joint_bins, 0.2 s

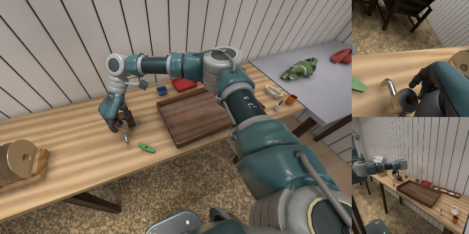R joints 88 19 -98 75 127 -74 -83, 511 56 106, 1 -1 -100, -64 76 -1, 36, tips 15 12 124, 15 81 126, 6 44 74, -10 40 66, -22 39 59. Torso joints 683. Base. Head -21 52. Camera 125 -29 577, 57 -22 -79, -36 -93 0

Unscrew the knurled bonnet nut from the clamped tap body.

139 149 110 168 109 193 214 94 128 128 128 128 128 128 128 128 128 128 128 128 128 128 128 130 128 128 128 128 128
